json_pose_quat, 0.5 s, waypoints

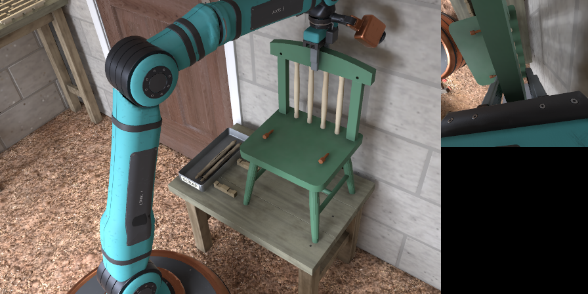R 692 -392 506, 0 0 -100, 93 -36 0, 42. Camera -439 -550 1242, 67 30 -68, 32 -94 -11
{"arm": {"position": [0.692, -0.392, 0.506], "rotation": [0.000, -0.824, -0.567, 0.001], "gripper": 0.042}}

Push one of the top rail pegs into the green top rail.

{"arm": {"position": [0.684, -0.386, 0.577], "rotation": [-0.002, -0.821, -0.571, 0.001]}}
